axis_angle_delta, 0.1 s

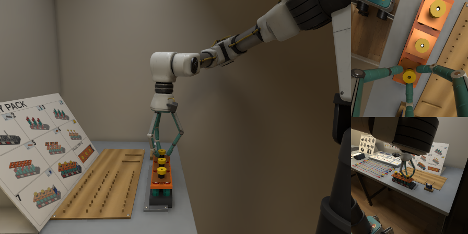R 397 -316 95, 0 0 -100, 99 -15 0, 30, tips 0 -21 199, 19 11 199, -19 11 199. Base. Camera 404 304 351, -8 -98 -21, -100 7 5

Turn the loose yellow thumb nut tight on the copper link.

position: 0.0 0.0 0.0; rotation: 0.00 0.00 1.00 38.0; gripper: 3.2; thumb: 0.0 -0.1 0.0; index: 0.0 0.0 0.0; middle: 0.0 0.0 0.0
base: 0.0 0.0 0.0
